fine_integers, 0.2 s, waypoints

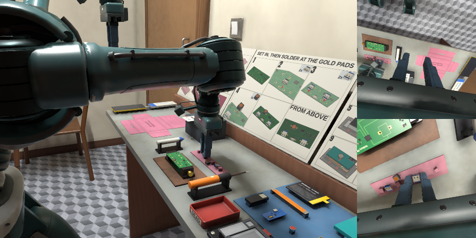R 499 39 28, 0 0 -100, 17 99 0, 18. L 270 226 328, 0 0 -100, 0 100 0, 29. Base. Camera 94 -622 388, 40 86 -32, 91 -42 2
49856,3912,2795,2623,31286,48,1800,27001,22599,32800,1,31415,3,2944,0,0,0

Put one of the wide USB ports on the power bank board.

49857,3938,2802,2629,31285,47,1500,27002,22603,32800,6,31424,-10,2944,-9,-5,0
